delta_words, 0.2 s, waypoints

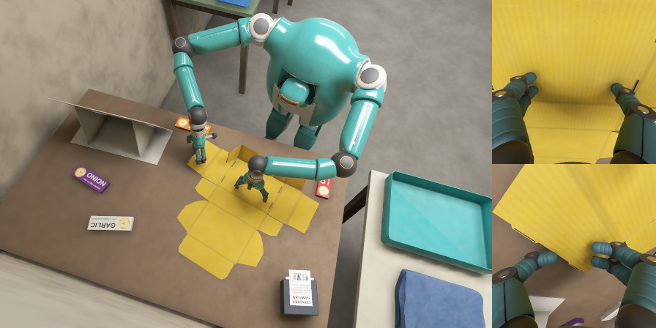R -159 1125 635, -8 97 -22, 36 -18 -92, 45, tips 0 -32 129, 12 31 131, -12 31 131. L 82 1127 469, -3 100 -3, 86 1 -51, 113, tips 0 66 145, 12 -64 147, -12 -64 147. Base. Camera 1146, 5 88 47, 100 -5 0

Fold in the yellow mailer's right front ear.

R right 10 up 14 near 8 tipnear 3 ccw 1 tipright 1 close 14t500505499i500500500m500500500 L right 1 down 9 away 1 tipaway 0 close 3t500496501i500499500m500500500 B500500500
